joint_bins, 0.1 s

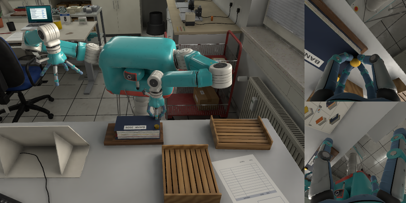R joints 101 84 -56 115 -57 109 51, 357 -302 1062, -1 2 -100, -98 -19 1, 126, tips 0 -72 124, 96 0 109, 0 72 124, -96 0 109. L joints 94 57 -80 135 -86 80 -72, 320 154 844, 1 0 -100, -98 -19 -1, 19, tips 0 16 123, 16 0 123, 0 -16 123, -16 0 123. Torso joints 318. Base. Camera 1230 325 1583, -80 -17 -57, -19 98 -2

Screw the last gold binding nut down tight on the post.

128 128 128 128 128 128 128 255 128 128 128 128 128 128 128 128 128 128 128 128 127 129 128 128 127 127 152 8 128 128 128 128 128 128 128 128 128 128 128 128 128 128 128 128
